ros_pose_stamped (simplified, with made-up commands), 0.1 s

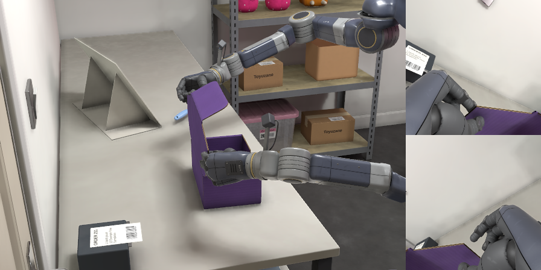R 661 -208 199, 24 94 -26, 97 -25 0, 21, tips 15 22 125, 15 72 125, 6 44 74, -10 40 66, -22 39 59. L 664 181 194, 26 -93 -26, -96 -27 0, 0, tips 16 -39 124, 17 -52 126, 6 -45 62, -10 -43 56, -22 -42 51. Base. Camera 818 1370 792, -11 -90 -41, -99 13 -3
right_pose: {position: {x: 0.6612, y: -0.2075, z: 0.1991}, orientation: {x: -0.626, y: -0.487, z: -0.481, w: 0.374}}
right_gripper: {position: 0.0207}
right_thumb: {thumb_x: 0.0155, thumb_y: 0.0220, thumb_z: 0.1245}
right_index: {index_x: 0.0150, index_y: 0.0718, index_z: 0.1253}
right_middle: {middle_x: 0.0064, middle_y: 0.0435, middle_z: 0.0742}
right_ring: {ring_x: -0.0097, ring_y: 0.0404, ring_z: 0.0664}
right_little: {little_x: -0.0217, little_y: 0.0387, little_z: 0.0592}
left_pose: {position: {x: 0.6637, y: 0.1806, z: 0.1937}, orientation: {x: 0.634, y: -0.478, z: 0.484, w: 0.368}}
left_gripper: {position: 0.0000}
left_thumb: {thumb_x: 0.0160, thumb_y: -0.0389, thumb_z: 0.1236}
left_index: {index_x: 0.0171, index_y: -0.0518, index_z: 0.1256}
left_middle: {middle_x: 0.0060, middle_y: -0.0454, middle_z: 0.0623}
left_ring: {ring_x: -0.0099, ring_y: -0.0429, ring_z: 0.0560}
left_little: {little_x: -0.0219, little_y: -0.0418, little_z: 0.0508}
base: {forward: 0.0000, left: 0.0000, turn_left: 0.000}

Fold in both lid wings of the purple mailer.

right_pose: {position: {x: 0.6687, y: -0.1870, z: 0.1934}, orientation: {x: -0.626, y: -0.486, z: -0.482, w: 0.373}}
right_gripper: {position: 0.0203}
right_thumb: {thumb_x: 0.0154, thumb_y: 0.0219, thumb_z: 0.1245}
right_index: {index_x: 0.0149, index_y: 0.0711, index_z: 0.1259}
right_middle: {middle_x: 0.0063, middle_y: 0.0435, middle_z: 0.0738}
right_ring: {ring_x: -0.0098, ring_y: 0.0397, ring_z: 0.0661}
right_little: {little_x: -0.0214, little_y: 0.0387, little_z: 0.0591}
left_pose: {position: {x: 0.6641, y: 0.1811, z: 0.1932}, orientation: {x: 0.634, y: -0.477, z: 0.484, w: 0.369}}
left_gripper: {position: 0.0001}
left_thumb: {thumb_x: 0.0189, thumb_y: -0.0503, thumb_z: 0.1195}
left_index: {index_x: 0.0186, index_y: -0.0414, index_z: 0.1216}
left_middle: {middle_x: 0.0060, middle_y: -0.0454, middle_z: 0.0622}
left_ring: {ring_x: -0.0100, ring_y: -0.0428, ring_z: 0.0559}
left_little: {little_x: -0.0215, little_y: -0.0418, little_z: 0.0507}
